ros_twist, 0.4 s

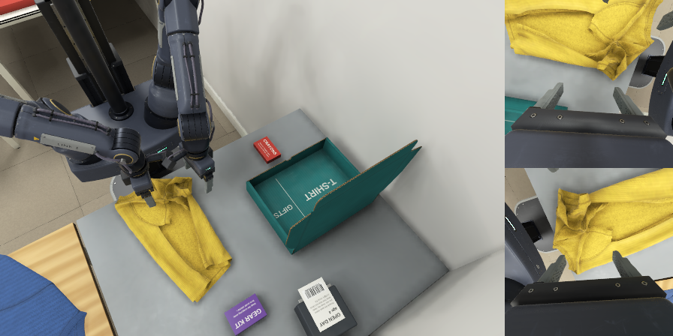R 358 -41 134, -1 -4 -100, 99 -17 0, 89. L 404 105 144, 2 -12 -99, -99 -12 -1, 97. Base. Camera 887 -8 985, -43 27 -86, 53 85 0

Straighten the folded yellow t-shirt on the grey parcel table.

right_twist: {linear: {x: 0.045, y: -0.144, z: 0.058}, angular: {x: 0.07, y: 0.00, z: 0.16}}
right_gripper: {position: 0.102}
left_twist: {linear: {x: -0.048, y: -0.092, z: 0.009}, angular: {x: 0.12, y: 0.02, z: -0.07}}
left_gripper: {position: 0.101}
cmd_vel: {linear: {x: 0.000, y: 0.000}, angular: {z: 0.000}}
